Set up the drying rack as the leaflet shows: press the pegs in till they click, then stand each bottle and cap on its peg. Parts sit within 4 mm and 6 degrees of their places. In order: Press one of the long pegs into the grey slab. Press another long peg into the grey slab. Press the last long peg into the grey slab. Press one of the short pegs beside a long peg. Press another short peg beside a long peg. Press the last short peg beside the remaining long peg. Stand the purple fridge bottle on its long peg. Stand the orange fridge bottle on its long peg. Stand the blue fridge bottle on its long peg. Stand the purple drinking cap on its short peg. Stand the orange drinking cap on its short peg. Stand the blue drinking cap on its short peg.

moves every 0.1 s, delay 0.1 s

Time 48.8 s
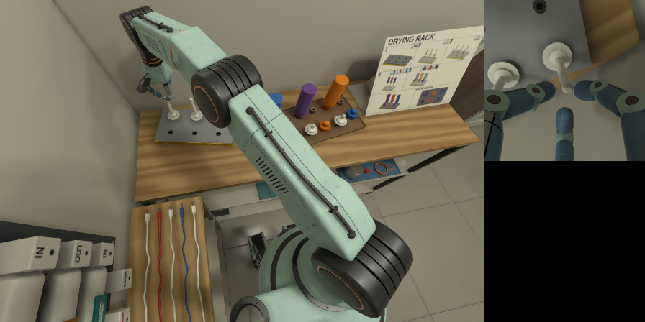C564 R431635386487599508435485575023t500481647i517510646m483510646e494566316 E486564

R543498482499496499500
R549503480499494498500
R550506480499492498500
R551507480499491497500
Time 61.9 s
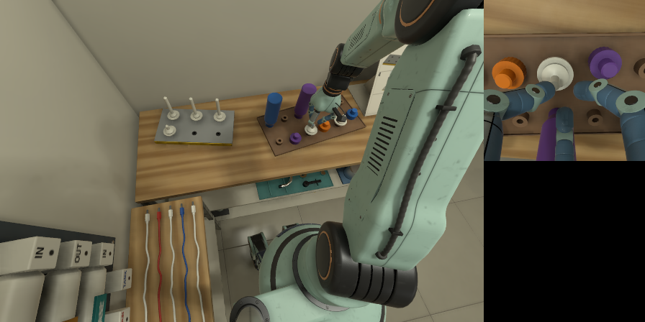C564 R572650365499600500402499518022t500481646i516509646m484510646e558524308 E486564

hold
hold
R500508500
R500515500
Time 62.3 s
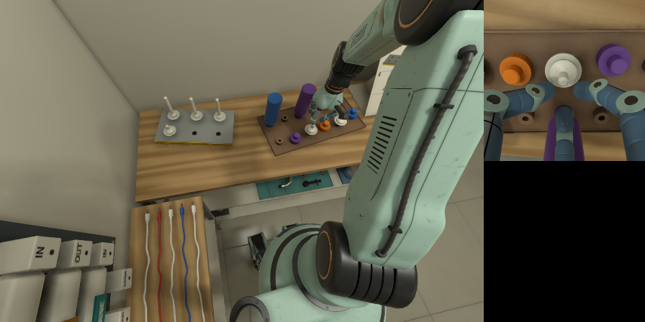C564 R573649367500600500402500518022t500481646i516509646m484510646e558525308 E486564

R500518500
R500517500
R500514500
R500509500
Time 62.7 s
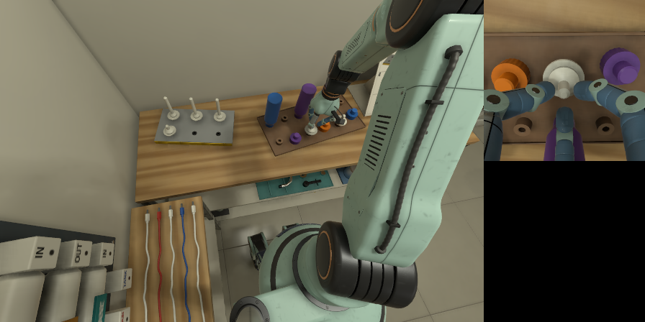C564 R573657367500600500402500518022t500481646i516509646m484510646e559528312 E486564

R500505500
hold
hold
hold
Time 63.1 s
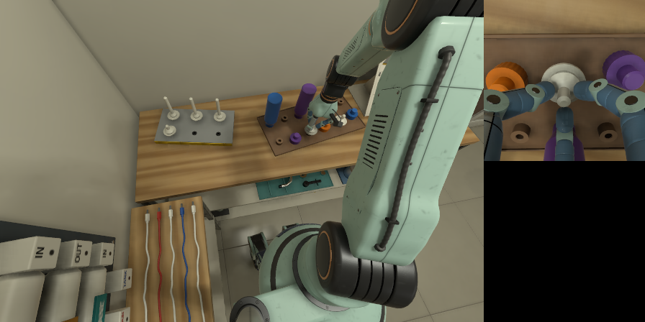C564 R573659367500600500402500518022t500481646i516509646m484510646e559530314 E486564

Rt500504500i496498500m503498500
R500501500
Ri496498500
Rt500504500i496497500m503498500
Rt500504500i496497500m503498500
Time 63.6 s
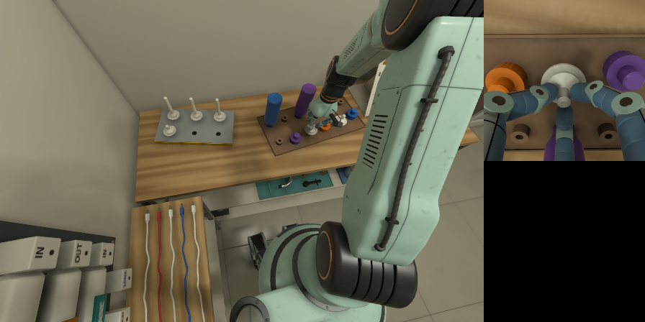C564 R573660367500600500402500518014t500485646i513508646m487508646e559530314 E486564

Ri496497500m503498500
Rt500499500i500500499m503498500
R500498500t500505498i493496496m505497497
R500490500t500515492i480488487m518489488
